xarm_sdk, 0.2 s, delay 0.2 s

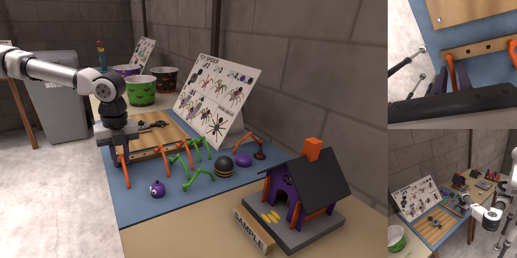R 538 104 33, 0 1 -100, 95 -30 0, 22. Base. Camera 315 -437 414, 62 64 -45, 72 -69 1
arm.set_servo_cartesian([538.3, 103.7, 32.8, -179.7, -0.4, 72.6])
arm.set_gripper_position(172)
base.move(0.0, 0.0, 0.0)

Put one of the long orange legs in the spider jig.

arm.set_servo_cartesian([538.4, 103.8, 32.9, -179.7, -0.5, 72.6])
arm.set_gripper_position(2)
base.move(0.0, 0.2, 0.0)
